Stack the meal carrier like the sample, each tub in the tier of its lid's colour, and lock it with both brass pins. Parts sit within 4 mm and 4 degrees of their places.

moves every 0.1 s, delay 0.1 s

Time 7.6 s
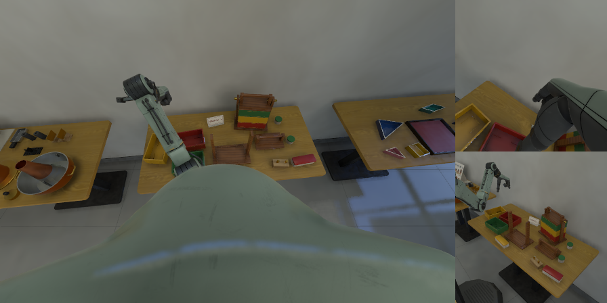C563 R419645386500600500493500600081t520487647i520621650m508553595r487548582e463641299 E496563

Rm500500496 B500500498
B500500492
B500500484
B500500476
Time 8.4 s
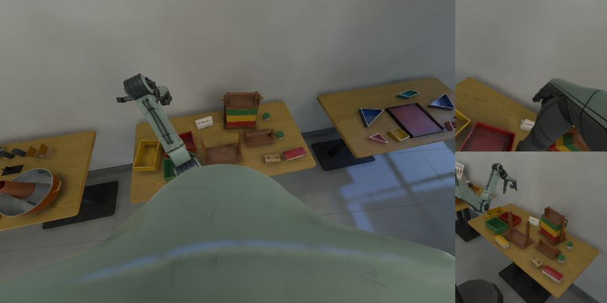C563 R420645386500600500493500600081t520487647i520621650m508553590r487548580e462641299 E496563

B500500445
R501500500 B500500442
B500500439
B500500436
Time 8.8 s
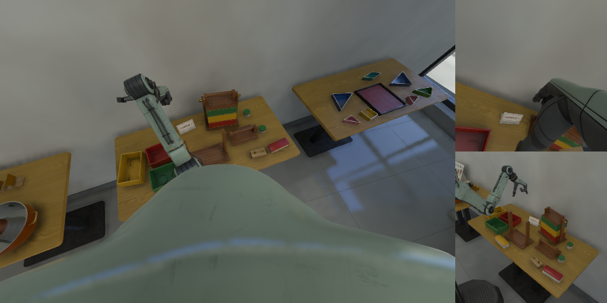C563 R420645386500600500493500600081t520487647i520621650m508553590r487548580e462641299 E496563

B500500434
B500500434
B500500434
B500500436
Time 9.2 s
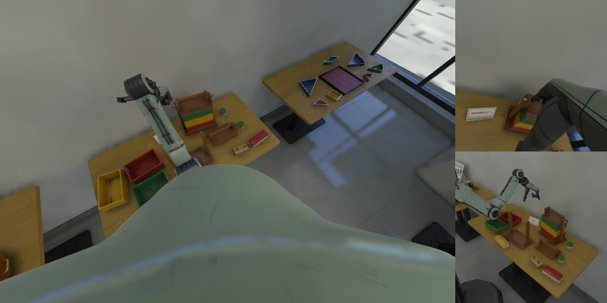C563 R420645386500600500493500600081t520487647i520621650m508553590r487548580e464641299 E496563

B500500438
B500500441
B500500445
B500500451
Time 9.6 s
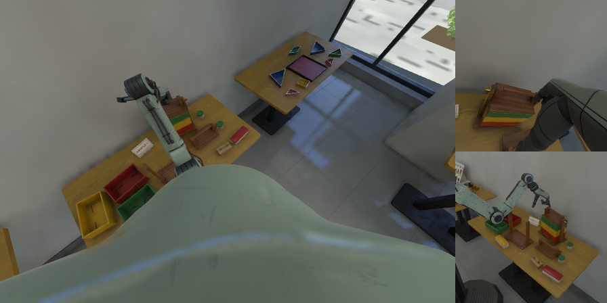C563 R420645386500600500493500600081t520487647i520621650m508553590r487548580e464641300 E496563

B500500456
B500500462
B500500469
B500500477
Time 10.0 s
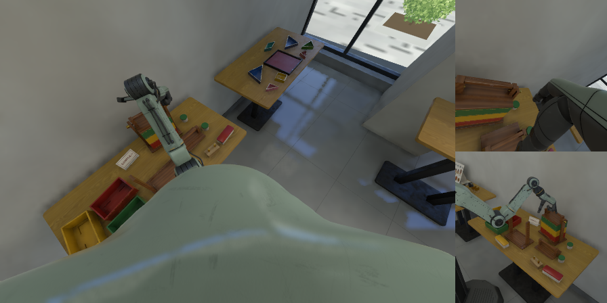C563 R420645386500600500493500600081t520487647i520621650m508553590r487548580e463641299 E496563

R499500499 B500500484
R498500499 B500500491
hold
hold
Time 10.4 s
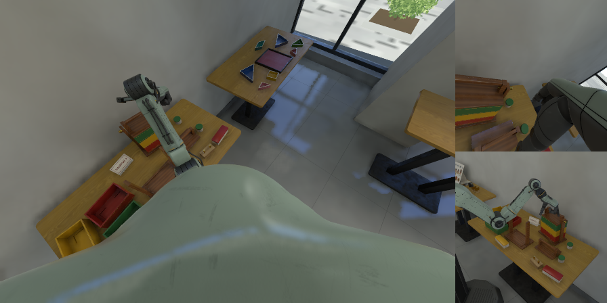C563 R419645386500600500493500600081t520487647i520621650m508553590r487548580e463641299 E496563

hold
E508500
E531500
E563500
E596500
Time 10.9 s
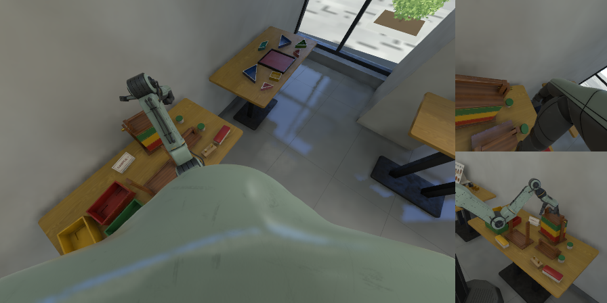C563 R425645389500600500497500600081t520487647i520621650m508553590r487548580e466641301 E498563

E618500
E625500
E615500
R501500500 E590500
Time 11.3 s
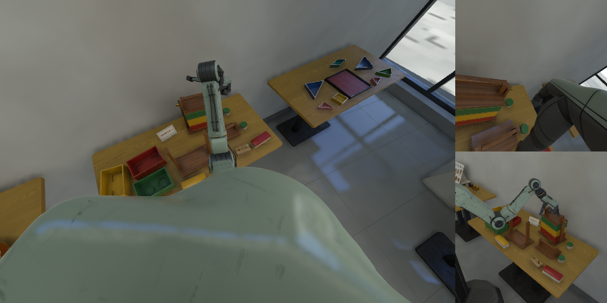C563 R502645406500600500542500591081t520487647i520621650m508553590r487548580e499641309 E524563

E556500
hold
hold
hold
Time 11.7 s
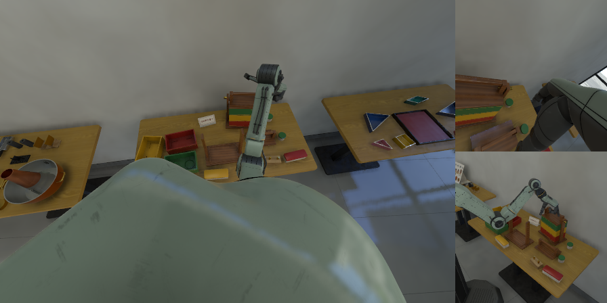C563 R555645396500600500568500574081t520487647i520621650m508553590r487548580e523641305 E542563

hold
hold
hold
R506508495500497500500t500502500i500499500
R514516490500494500500t500505501i500496500
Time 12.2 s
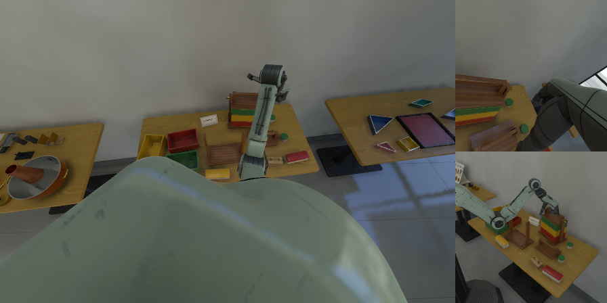C563 R557646396500600500568500573081t520487647i520621650m508553590r487548580e523641305 E543563

R522525485500490500500t500508501i500493500
R527531482500487500500t500509501i500494499
R529535480500486501500t500511500
R530535480501486500500t500511500i500495499
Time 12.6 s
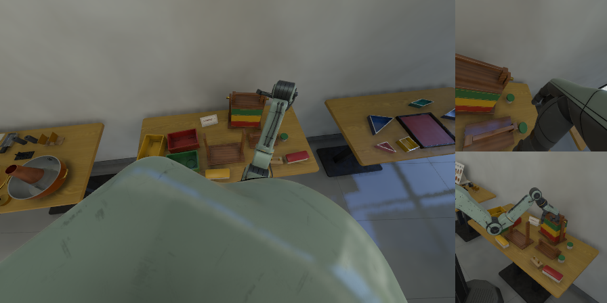C563 R565656390500600500557500582068t520495649i520611651m508553590r487548580e528647296 E543563

R530536480501486500500t500510500
R530536480500486500500t499504500i499496500
R530535480500486500500t500501500i500499500
R530535480500486500500t500507500i500492500m500500498r500500498
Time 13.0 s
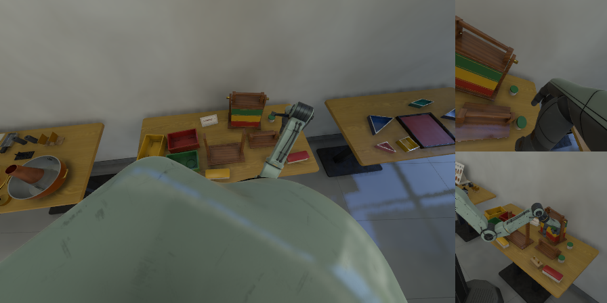C563 R579672381500600500538500593054t520507649i520606650m508553590r487548580e533652285 E543563

R530536480500485500500t500501500i500499500m500500499r500500499
R530536480500485500500t500503500i500497500
R530535480501486500500t500498500i500502500m500500501r500500501
R530535480501486500500t500499500
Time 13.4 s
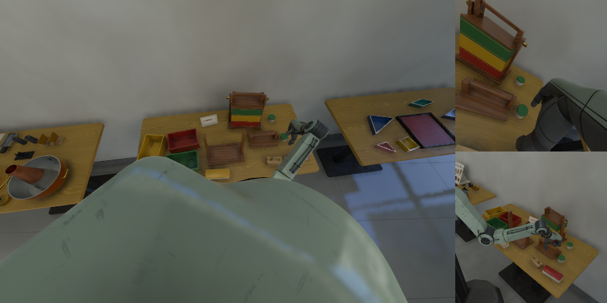C563 R592688372500600499515501599049t520509649i520603650m508553589r487548579e539652279 E543563

R530535480500486499500
R530534480500486499500
R528533481500486500500
R526530483500488500500
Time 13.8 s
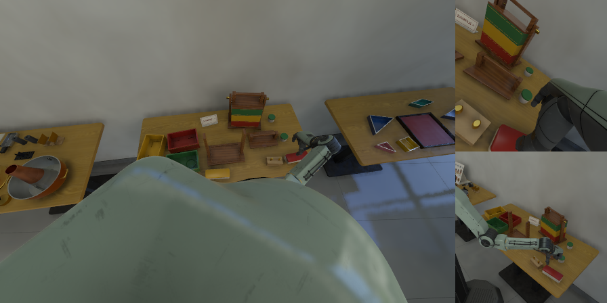C563 R607705362500600500491500600050t520509649i520603650m508553590r487548580e548649277 E543563

R519522487500491499500
R512515491500494499500
R506507496
hold
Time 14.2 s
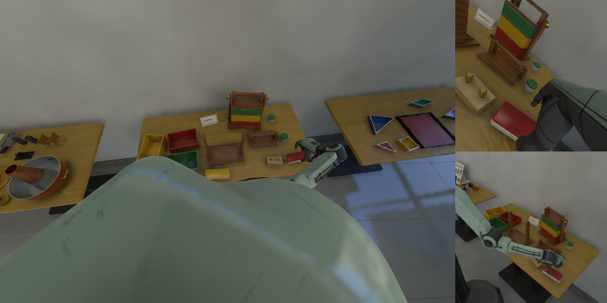C563 R614714357499600500479500598050t520509649i520603650m508553590r487548580e557644278 E543563

hold
hold
hold
Re499505500
R500499500e499509499
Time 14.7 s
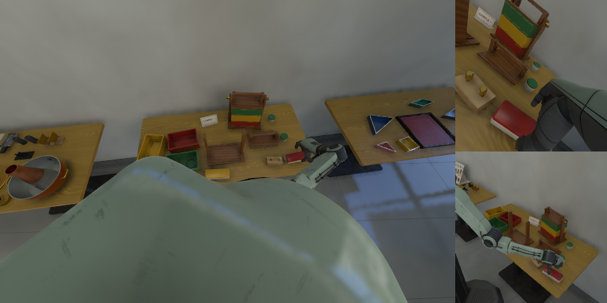C563 R614714357500600500479500598050t520509649i520603650m508553590r487548580e557644278 E543563

Re499512499
Re499513499
Re499515499
Re500517500
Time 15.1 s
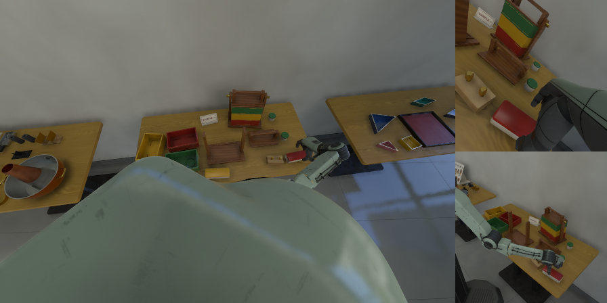C563 R615710357500600500479500598050t520509649i520603650m508553590r487548580e557644278 E543563

Re500519500
Re500520500
Re501520501
Re501519501
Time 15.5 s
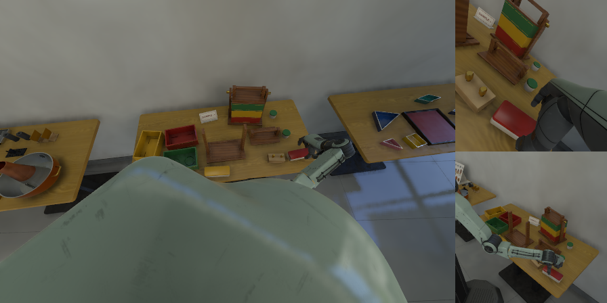C563 R614702357500600500479500598050t520509649i520603650m508553590r487548580e556645278 E543563

Re502518501
Re502518502
Re502518502
Re503518502
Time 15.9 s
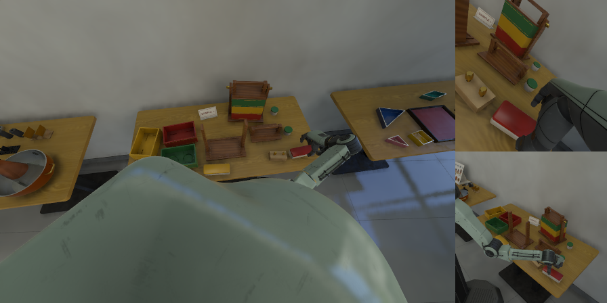C563 R615693357500600500479500598050t520509649i520603650m508553590r487548580e557644278 E543563

Re503517502
Re503515502
R500500500e503512502
Re502509502
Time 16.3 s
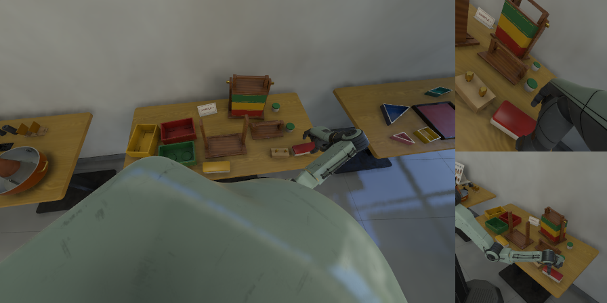C563 R614684357500600500479500598050t520509649i520603650m508553590r487548580e558643279 E543563

R500501500e502507501
Re501505501
hold
hold
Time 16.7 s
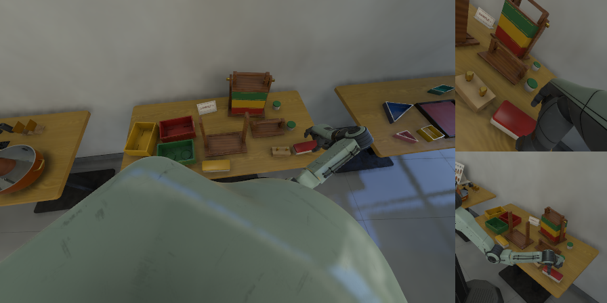C563 R614680357500600500479500598050t520509649i520603650m508553590r487548580e558643279 E543563

hold
R500502500
R500511500500499500500t500504500i500497500
R500520500t500505500i500496500
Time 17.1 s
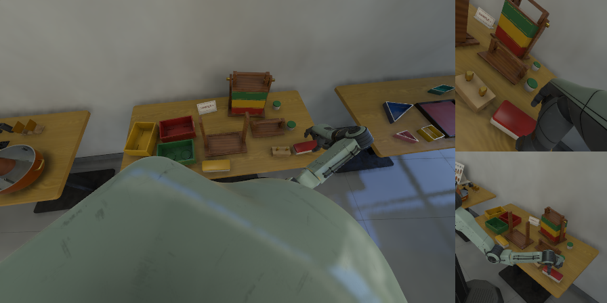C563 R615680357500600500479500598050t520509649i520603650m508553590r487548580e558643279 E543563

R500521500
R500517500t500504500i500496500
R500510499t500504500i500496500
Rt500504500i500495500
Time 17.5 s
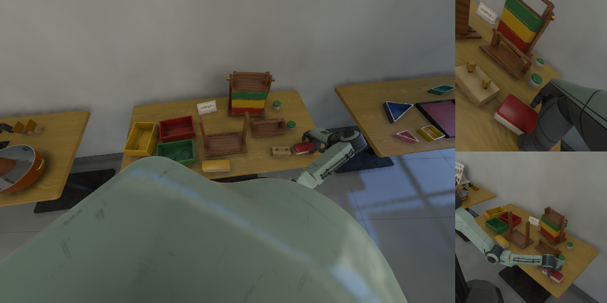C563 R614689357500600500478500598042t520514649i520598650m508553590r487548580e558644279 E543563

Rt500504500i500495500
Rt500504500i500495500
Rt500504500i500495500
Rt500504500i500499500
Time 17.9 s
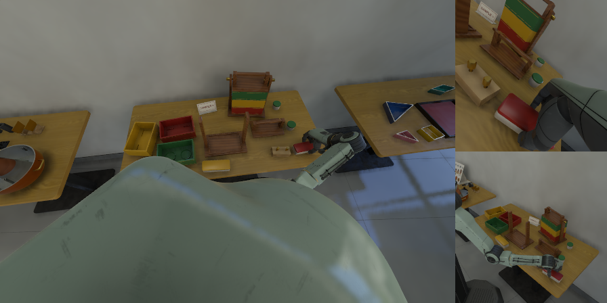C563 R615689357500600500478500598035t520519649i520593650m508553590r487548580e557644278 E543563

R500500500t500499500i500499500
Rt500506499i500493499m500500499r500500499
Rt501513498i501485498m500500496r500500496
Rt501518497i502481497
Rm500500496r500500496
Rt501519497i502481497m500500496r500500497
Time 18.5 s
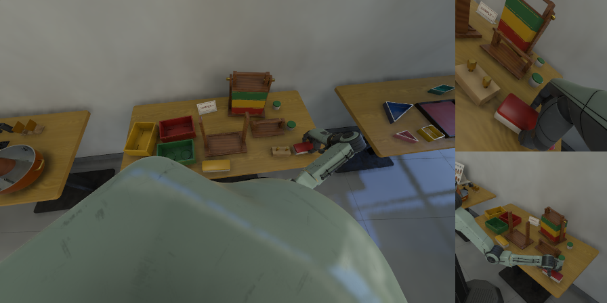C563 R615690357500600500478500598032t520521649i520590650m508553586r487548576e557644278 E543563

R500498500m500500496r500500497
R500488500m500500496r500500497
R498476501m500500496r500501497
R491464505
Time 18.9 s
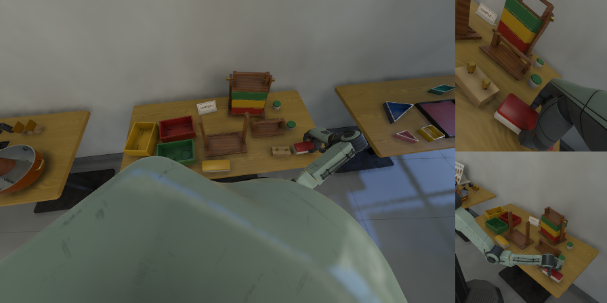C563 R614686357500600500478500598032t520521649i519590650m508553581r487549572e557644278 E543563

R481459509m500500497r500501497
R470464514m500501497r500501497
R461473517
R457479519
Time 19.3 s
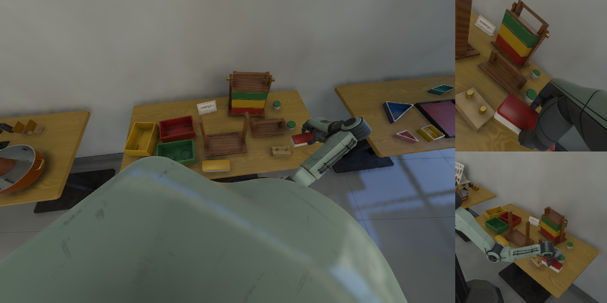C563 R604671362501600500478500598032t520520649i519590650m508553577r487550569e555644281 E543563

R455481520r499502499
R455481520
R455481520
R456482520500499501500
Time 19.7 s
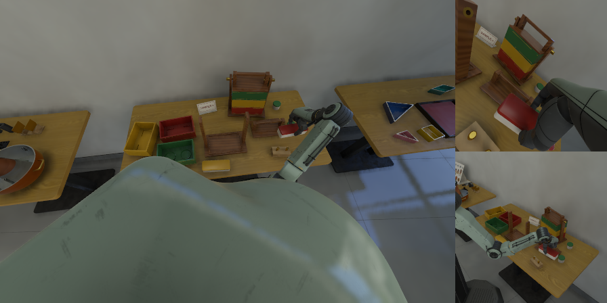C563 R585662371501600500478500598032t520521649i519590650m508554576r486552568e547646285 E543563

R455482520
R455481521
R456481520
R455481520
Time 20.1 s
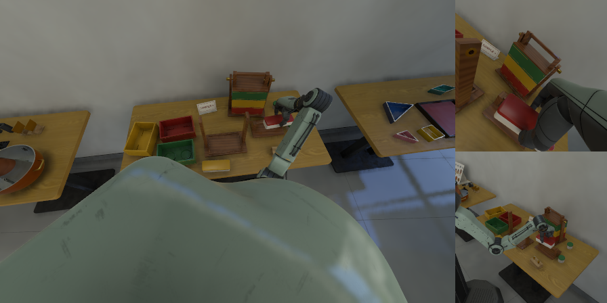C563 R567655379500600500477500597032t520520649i519590650m508554576r486552568e540646291 E543563

R454482519
R453484518
R452487516
R451491513
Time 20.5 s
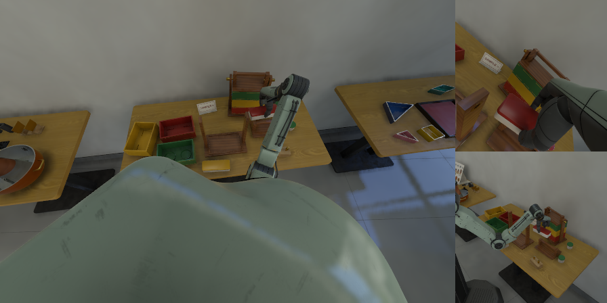C563 R547648387500600500477500597032t520521649i519590650m508554576r486552568e532644298 E543563

R450495510500499500500
R449499507
R448503504
R448506501
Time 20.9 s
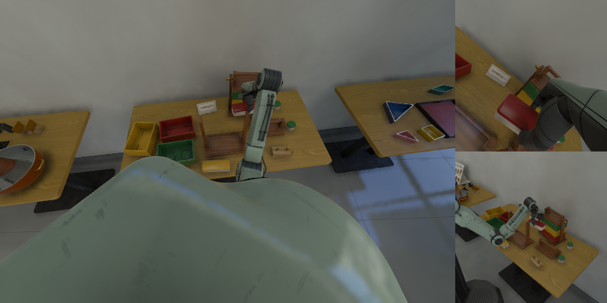C563 R522646392500600500477501597032t520521649i519590650m508554576r486552568e522644301 E543563

R449508499
R449511498t500519496
R450513497
R450512497
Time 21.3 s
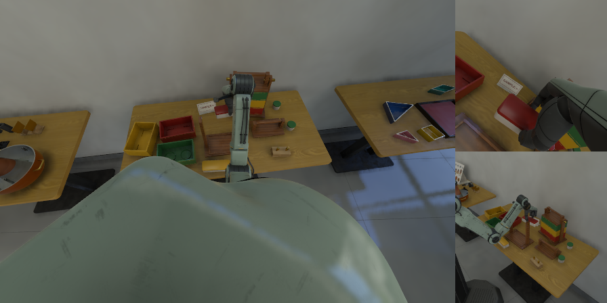C563 R499651392500600500477500597032t519521649i519590650m508554576r486552568e511647298 E543563

R450512496
R450512496
R450512497
R449512497
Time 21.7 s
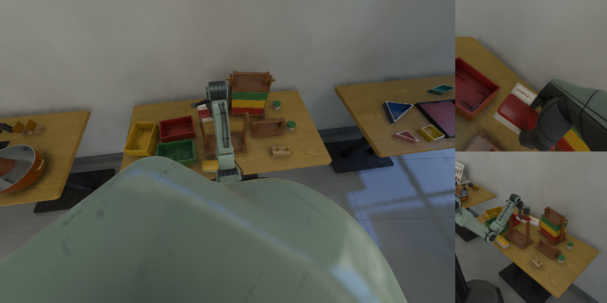C563 R476656391500600500477500597032t519521648i519590650m508554576r486552568e501649295 E543563

R449512496
R450512496501499501500
R450512496
R450512496
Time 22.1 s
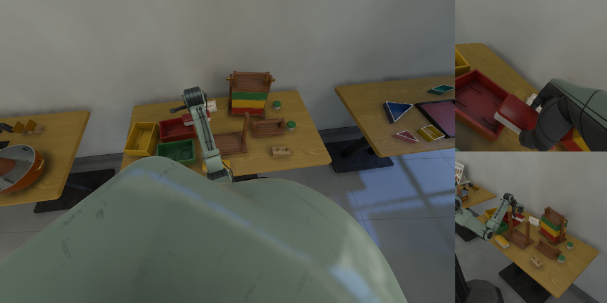C563 R457662390500600500476500597032t519521648i519590650m508554576r486552568e492649292 E543563

R450512497500500500500
R452511497
R457510497
R467508498
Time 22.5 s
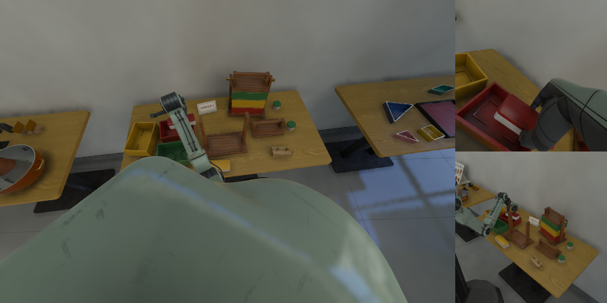C563 R432668388501600500476501597032t519521648i519590650m508554576r486552568e482647292 E543563

R478504498
R490501499
hold
hold
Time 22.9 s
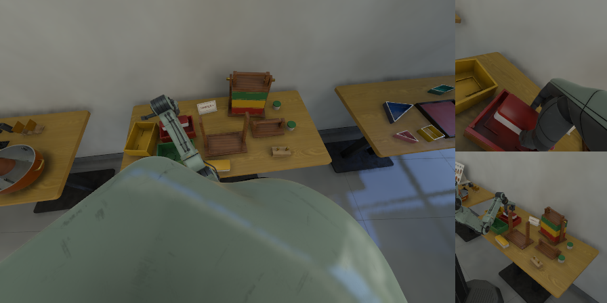C563 R424670388500600500476500597032t519521648i519590650m508554576r486552568e478645292 E543563

hold
hold
R500508499501500501500
R500517499501500502500
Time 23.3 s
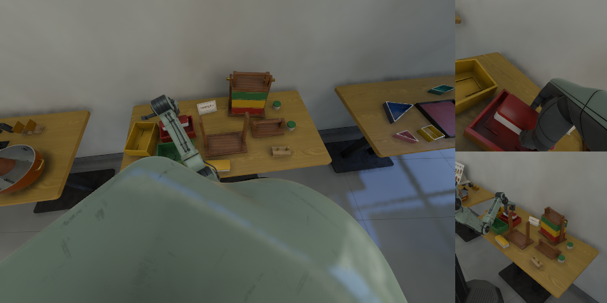C563 R424670388500600500476500597032t519521648i519590650m508554576r486552568e478646292 E543563

R501525499
R501527500500500502500
R500524500
R500518500
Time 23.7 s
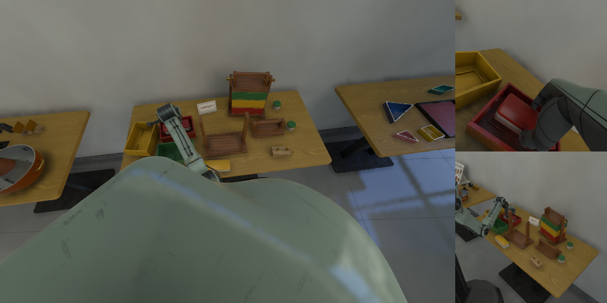C563 R424682388497600500476499597032t519521648i519590650m508554576r486552568e480648289 E543563

R500512500501500500500
R501508499
R500503499
hold
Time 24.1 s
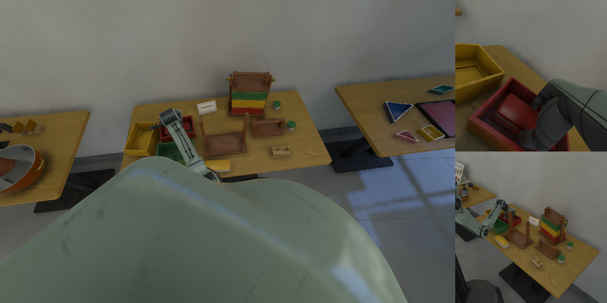C563 R424687388497600501476498597032t519521648i519590650m508554576r486552568e481649287 E543563

R500500500
hold
R501501500t501514498i502486497
R501500500t501505500i501495500
Rt500499500i500501500
hold
Rt500499500
Rt500499500i500501500
R500498500t500497500i500502500
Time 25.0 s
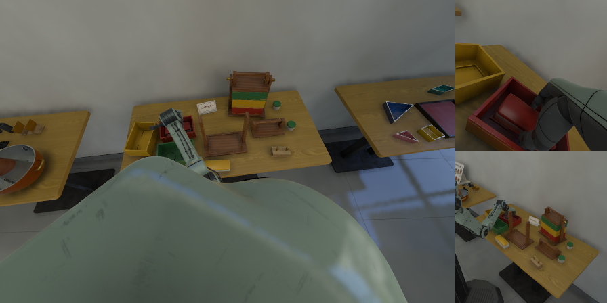C563 R424687388497600501476498597035t518519648i519592650m508554576r486552568e481649287 E543563

R500490499t500496500i500504500
R500481499
R500478500499500498500t500499500m500499505r500498504
R500480500499500497500t501501500i501500500m500498508r501497508
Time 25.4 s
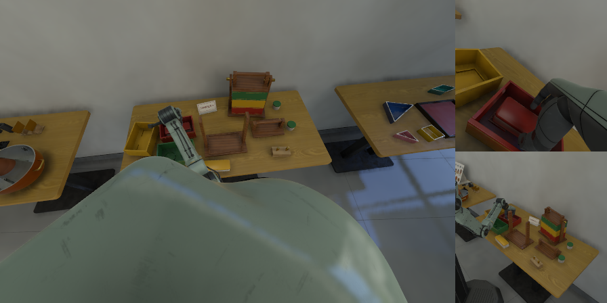C563 R424683388497600501476498597040t518516648i519596650m508554576r486552568e481649288 E543563

R500487500m500498509r501497508
Rm500500507r500499507
Rm500501505r500499505
hold
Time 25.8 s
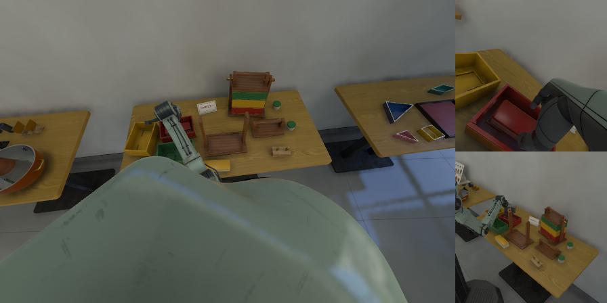C563 R424677388500600500476500597038t519516648i520596650m508552586r487549576e479647290 E543563

Rm500500502
Rt500493501i500509498m500501506r500500502
Rt500475499i501524495m498516528r499503518
Rt500454489i504544486m497556545r497531548
Rt499450480i507548479m497586535r495582550
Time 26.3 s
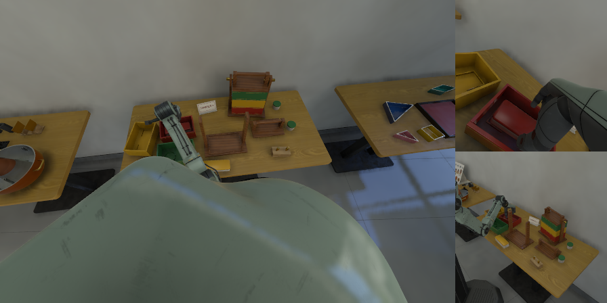C563 R424677388500600500476500597052t519508649i520605649m508554598r486548584e479647290 E543563

Rt497466481m499587509r497601524
Rt500482485i504517488r500576497
Ri501506495r502530490
Rr501512493
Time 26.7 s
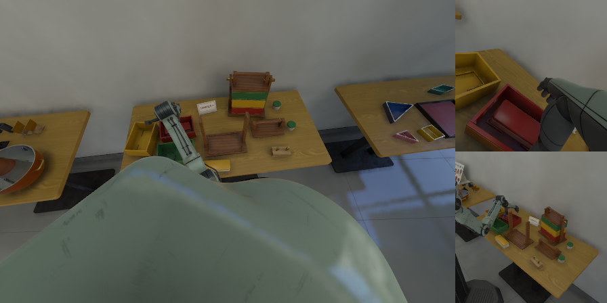C563 R424677388500600500476500597115t517462633i526651629m505644633r482635633e479647290 E543563

Rt501504503i500500501m500500501r500502500
R500508500t500505504i500496505m500495505r500498504
R500518500t500505504r500495505
R501521500t500504504i500494505m500495505r500495505
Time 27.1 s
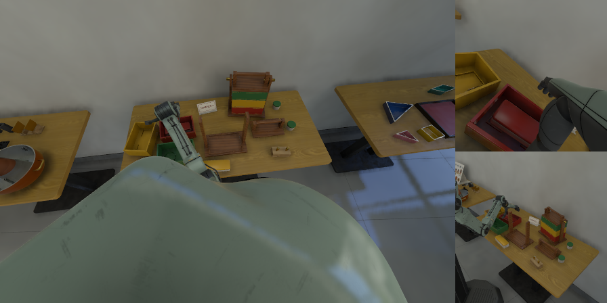C563 R424679388500600500476500597115t519459628i527654628m505654629r483653626e479648290 E543563

R500518500500501500500t500504505i500494505m500495504r500494505
R500511500t500504505i500494505m500495505
Rt500504504i500495504m500495504r500494504
Rt501505503i500495504m500495504r500495504
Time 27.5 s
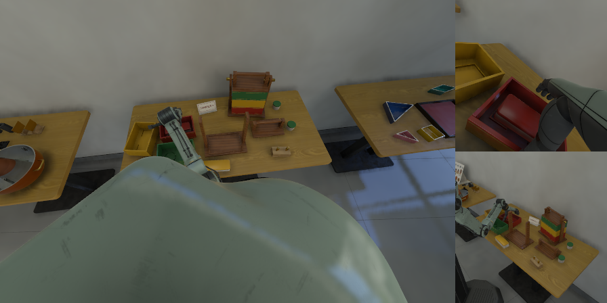C563 R424686388500600500477500597115t519463633i527646634m505647635r484645633e480648288 E543563

Ri500495504m500495504r500495504
Rt500502501i500496504m500495504r500496504
R500500500i500495504m500495504r500495504
Rt500501501i501494504m500495504r500494504
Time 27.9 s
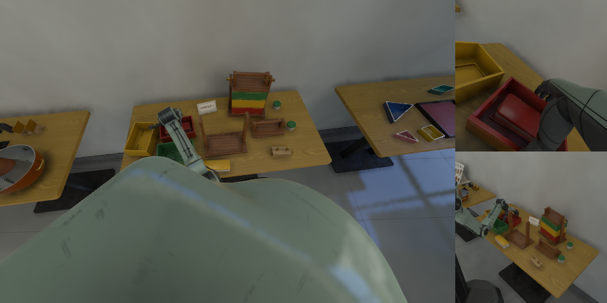C563 R424686388500600500477500597115t520468636i527641639m505641640r484640637e480649288 E543563

Rt500501500i501493504m500495503r500493504
Rt500503501i500494503m500494503r500494503
Rt500505503i500495503m500494503r500494503
Rt500505503m500495503r500495503
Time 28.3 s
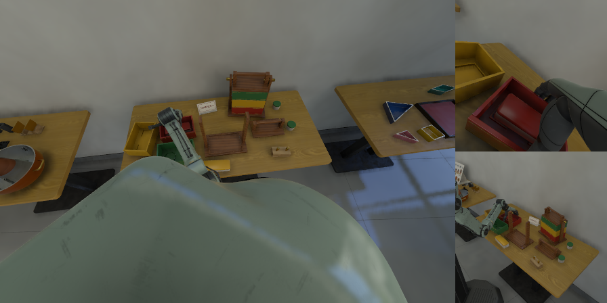C563 R424686388500600500477500597115t520471638i527633644m505634645r484632642e480649288 E543563

Rt500505503i500502499m500496503r500496502
Rt500505503m500496503r500501500
Rt500505503m500495502r500501499
Rt500505503m500499500
